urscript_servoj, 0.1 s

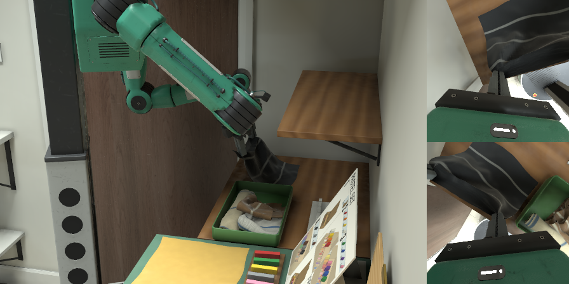R joints 48 19 -95 101 32 -75 69, 443 25 917, 26 11 -96, 36 -93 0, 2. L joints 4 7 -14 103 6 -93 -36, 511 190 916, 20 -3 -98, -77 -62 -14, 3. Torso joints 882. Base. Camera 113 -1744 1629, 12 93 -35, 99 -13 -1
servoj([0.8430, 0.3290, -1.6506, 1.7711, 0.5593, -1.3148, 1.2078]) # right
rq_move(250) # right
servoj([0.0647, 0.1145, -0.2444, 1.7945, 0.1025, -1.6198, -0.6314]) # left
rq_move(249) # left
set_torso([0.882])
set_base([0.000, 0.000, 0.0000])

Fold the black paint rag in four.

servoj([0.8607, 0.3357, -1.6355, 1.7580, 0.5925, -1.3139, 1.1780]) # right
rq_move(248) # right
servoj([0.0976, 0.1079, -0.2548, 1.7719, 0.0976, -1.6272, -0.6338]) # left
rq_move(247) # left
set_base([0.000, 0.000, 0.0003])
